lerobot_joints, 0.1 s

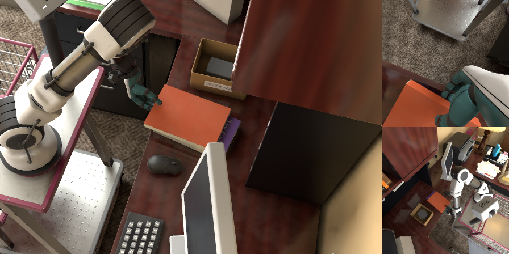R joints -30 44 42 137 -95 57 -17, 565 188 816, 91 -19 -37, -37 8 -93, 35, tips 15 22 125, 21 72 126, 4 72 125, -12 72 122. Camera 808 -644 2157, -7 50 -86, 97 24 6
{"j1.pos": -30.0, "j2.pos": 43.6, "j3.pos": 41.7, "j4.pos": 137.1, "j5.pos": -94.5, "j6.pos": 57.1, "j7.pos": -16.9, "grip.pos": 36, "thumb_x.pos": 14.9, "thumb_y.pos": 22.0, "thumb_z.pos": 124.5, "index_x.pos": 21.3, "index_y.pos": 71.9, "index_z.pos": 125.6, "middle_x.pos": 3.8, "middle_y.pos": 71.8, "middle_z.pos": 125.3, "ring_x.pos": -12.3, "ring_y.pos": 72.4, "ring_z.pos": 121.6}

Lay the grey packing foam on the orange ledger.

{"j1.pos": -31.3, "j2.pos": 42.6, "j3.pos": 43.6, "j4.pos": 137.8, "j5.pos": -91.7, "j6.pos": 56.9, "j7.pos": -16.0, "grip.pos": 35, "thumb_x.pos": 14.9, "thumb_y.pos": 21.9, "thumb_z.pos": 124.4, "index_x.pos": 21.2, "index_y.pos": 71.6, "index_z.pos": 125.6, "middle_x.pos": 3.8, "middle_y.pos": 71.7, "middle_z.pos": 125.3, "ring_x.pos": -12.4, "ring_y.pos": 72.7, "ring_z.pos": 121.4}
